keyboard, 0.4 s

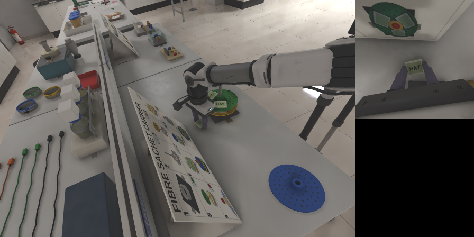R 11 533 503, 0 100 1, -61 -1 79, 41. Base. Camera 563, -11 70 71, 99 16 0

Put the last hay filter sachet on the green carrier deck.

> d17 r93 w19 e3 x2
